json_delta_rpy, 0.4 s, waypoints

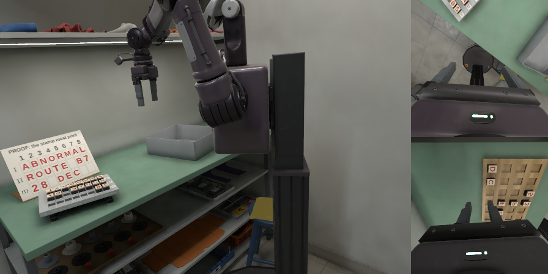R 247 -827 143, 1 0 -100, -90 44 0, 38. L 375 5 344, 0 0 -100, 0 -100 0, 110. Base. Camera -44 922 469, 22 -94 -27, -97 -21 -8

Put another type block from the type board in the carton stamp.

{"right": {"position": {"x": -0.1, "y": 0.9, "z": 1.2}, "rotation": {"roll": -0.2, "pitch": 0.1, "yaw": 0.0}}, "left": {"position": {"x": 0.0, "y": 1.4, "z": 0.0}, "rotation": {"roll": -0.1, "pitch": -0.1, "yaw": 0.0}}, "base": {"forward": 7.6, "left": -24.7, "turn_left": -5.2}}
